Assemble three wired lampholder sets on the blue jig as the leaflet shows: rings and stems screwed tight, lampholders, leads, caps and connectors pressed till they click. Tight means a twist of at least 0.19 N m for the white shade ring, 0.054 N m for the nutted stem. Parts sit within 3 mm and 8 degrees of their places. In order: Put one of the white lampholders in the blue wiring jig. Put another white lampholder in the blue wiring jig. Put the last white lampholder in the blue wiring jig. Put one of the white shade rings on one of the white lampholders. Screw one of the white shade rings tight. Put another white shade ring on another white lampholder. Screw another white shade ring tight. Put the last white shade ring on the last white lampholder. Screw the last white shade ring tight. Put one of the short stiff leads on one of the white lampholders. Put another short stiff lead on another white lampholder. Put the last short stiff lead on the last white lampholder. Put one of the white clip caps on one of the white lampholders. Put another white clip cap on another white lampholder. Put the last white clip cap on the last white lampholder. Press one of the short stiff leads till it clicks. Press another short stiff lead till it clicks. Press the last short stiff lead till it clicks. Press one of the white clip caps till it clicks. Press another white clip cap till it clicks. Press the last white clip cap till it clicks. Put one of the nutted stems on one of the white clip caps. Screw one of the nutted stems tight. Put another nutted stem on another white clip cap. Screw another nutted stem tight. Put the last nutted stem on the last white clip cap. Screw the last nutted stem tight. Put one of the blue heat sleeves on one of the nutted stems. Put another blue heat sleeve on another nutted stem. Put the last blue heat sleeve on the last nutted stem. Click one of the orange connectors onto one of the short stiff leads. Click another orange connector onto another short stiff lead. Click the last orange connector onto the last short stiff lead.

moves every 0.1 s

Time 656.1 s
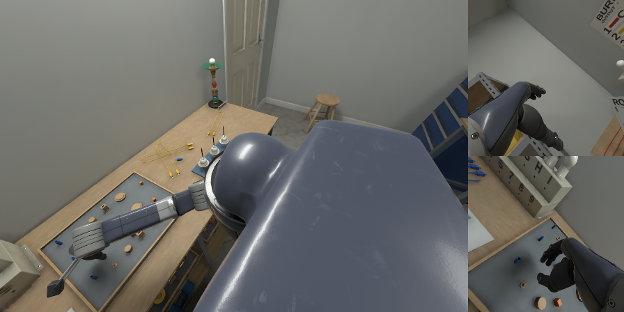C546 R385660282501600500402501519022t515529624i524565625m506566625r490540566l478539559e477616320 L378581152445562444558576528096t515512623i521394624m504394625r487393622l472396602e463626152 E430546

R492510464500490501500
R495507475499493500500
R498503488499496500500
hold
hold
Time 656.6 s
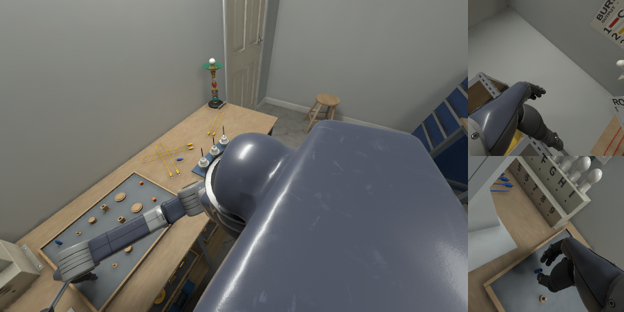C546 R382663270501600500400501507022t515529624i524565625m506566625r490540566l478539559e472615316 L378581152445562444558576528096t515512623i521394624m504394625r487393622l472396602e463626152 E430546

hold
hold
R501499500
R501499501
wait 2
R502507501
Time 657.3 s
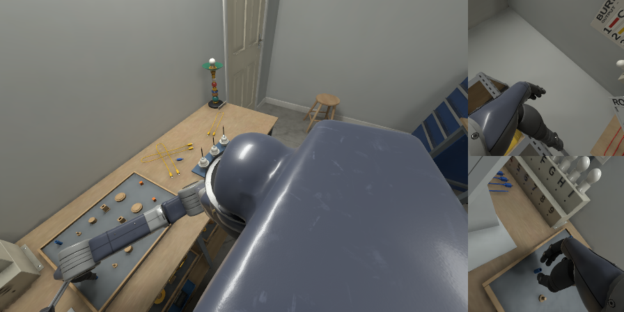C546 R382663271501600500400501507022t515529624i524565625m506566625r490540566l478539559e472615317 L378581152445562444558576528096t515512623i521394624m504394625r487393622l472396602e463626152 E430546

R502515502501500501500
R501517502
R501514501
R501508500
hold
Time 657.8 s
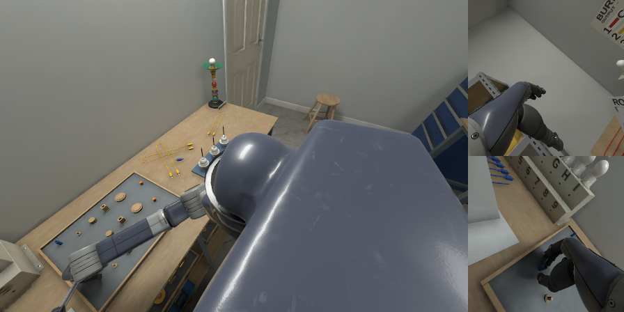C546 R382670271500600501400500507022t515529624i524565625m506566625r490540566l478539559e474617315 L378581152445562444558576528096t515512623i521394624m504394625r487393622l472396602e463626152 E430546

hold
hold
Rt500505500i500496500m500495500
hold
Ri500495500m500494500
Rt500504500i500495500m500494500
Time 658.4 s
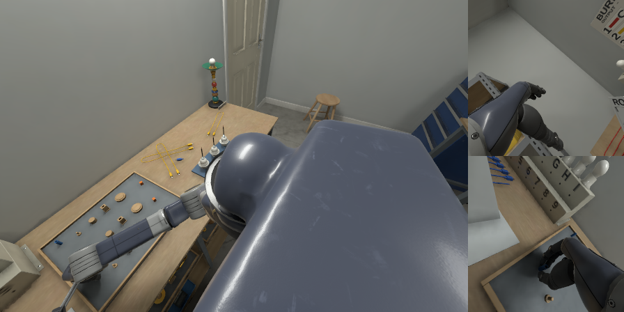C546 R382670271500600501400500507012t515533624i524560625m506560626r490540566l478539559e474618315 L378581152445562444558576528096t515512623i521394624m504394625r487393622l472396602e463626152 E430546

Rt500504500i500495500m500494500
Rt500504500i500495500m500494500
Rt500504500i500495500m500494500
Ri500495500m500500499
Rt500503499i499498499m500498498
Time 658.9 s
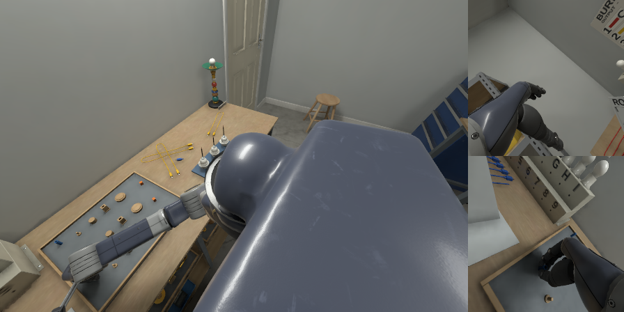C546 R382670271500600501400500507003t515537625i524555626m506555626r490540566l478539559e474617315 L378581152445562444558576528096t515512623i521394624m504394625r487393622l472396602e463626152 E430546

Rt500508497i499497498m500496497r500500498l501501498
R501491501t501506497i499499498r500500497
R501477501t501505498l501500497e496494507
R505468510500501500500i499497499r500500497l500500498e500493512
R511468525500504500500t500504499m500497499r500500497l500500498e510496516
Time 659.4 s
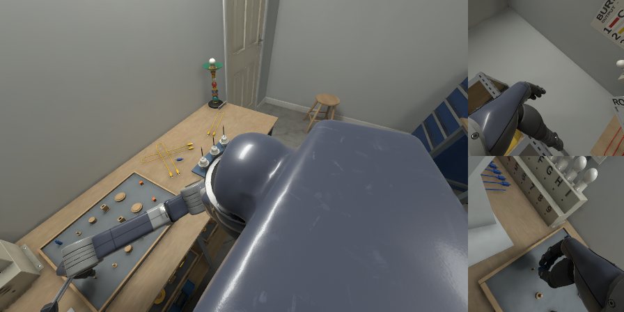C546 R384661275500600501400500509002t516538624i524556625m507554625r490540562l479539556e474616318 L378581152445562444558576528096t515512623i521394624m504394625r487393622l472396602e463626152 E430546

R516475538500506500500t500505499l500500498e520501517
R519483545500506500500t500506498r500501497l500501498e527504516
R520489548500507500500t500507498i499496499m499497499l501501498e531504514
R520491550500507500500t500508498r500501497l501501498e531503511
R521491550500507500500m499496498l500501498e530502510
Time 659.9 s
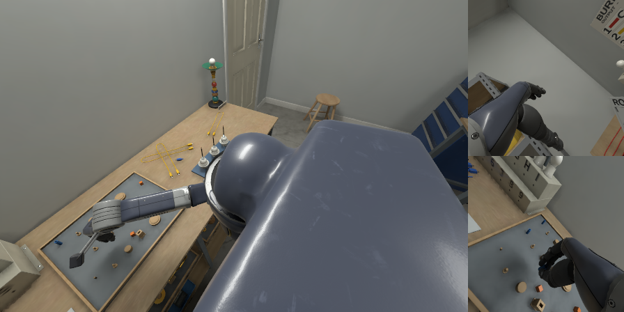C546 R393653300499600500402499521001t516538624i524555626m506554625r490541558l479541553e488618326 L378581152445562444558576528096t515512623i521394624m504394625r487393622l472396602e463626152 E430546

R521491549500507500500t500504499i499497499m500497499r500501498e528501509
R520491549500508500500r499501499e525500508
R520491549501508500500m500498499r499501500e523499507
R520491549501507500500r500500501l500500501e522497507
R520491549500507500500e521496506
